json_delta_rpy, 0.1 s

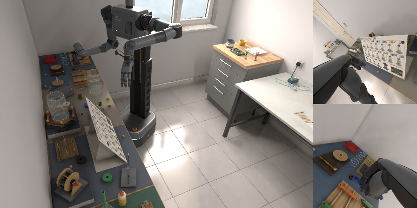R 312 -446 163, -7 -14 -99, -44 -88 16, 4, tips 16 37 123, 24 58 124, 6 58 124, -14 43 57. L 544 341 343, -1 1 -100, -87 -50 0, 96, tips 17 13 122, 29 -106 123, 6 -107 125, -18 -107 121. Base. Camera 1554 1175 1143, -69 -40 -61, -53 84 6

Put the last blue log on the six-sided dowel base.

{"right": {"position": {"x": 2.5, "y": -2.7, "z": 0.5}, "rotation": {"roll": 0.0, "pitch": 0.0, "yaw": 1.5}, "grip": 0.00}}
